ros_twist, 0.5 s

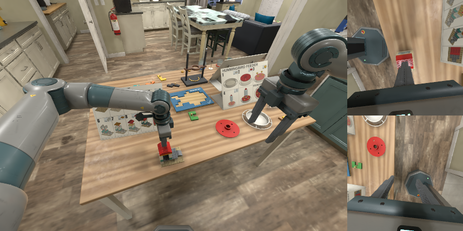R 438 -300 346, 0 0 -100, -97 -26 0, 78. L 513 46 143, -1 0 -100, 97 25 -1, 0. Base. Head 0 45. Camera 139 -2 712, 71 0 -71, 0 -100 0

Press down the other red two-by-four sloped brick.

right_twist: {linear: {x: -0.003, y: 0.001, z: 0.001}, angular: {x: 0.00, y: 0.00, z: 0.00}}
right_gripper: {position: 0.078}
left_twist: {linear: {x: -0.048, y: 0.142, z: 0.149}, angular: {x: 0.00, y: -0.01, z: 0.00}}
left_gripper: {position: 0.029}
cmd_vel: {linear: {x: 0.000, y: 0.000}, angular: {z: 0.000}}
head: {pan: 0.00, tilt: 0.00}
